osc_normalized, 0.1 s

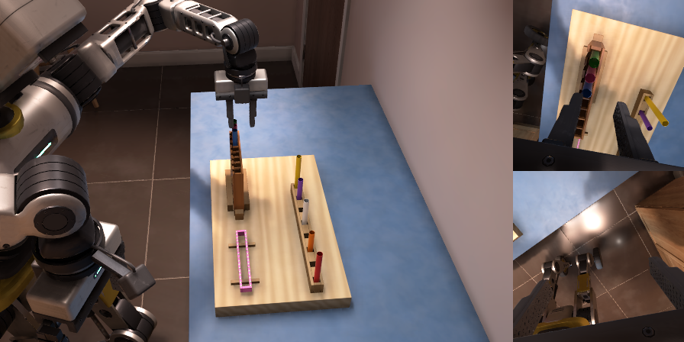R 373 -278 1200, 0 0 -100, 0 -100 0, 110. L 359 369 1038, 0 0 -100, 94 34 0, 36. Base. Camera 646 -572 1754, -19 72 -66, 97 26 0

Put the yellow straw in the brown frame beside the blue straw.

[0.000, 0.000, 0.000, 0.000, 0.000, 0.000, -1.00, 0.145, 0.006, -0.013, 0.000, 0.000, 0.000, 0.34, 0.000, 0.000, 0.000]
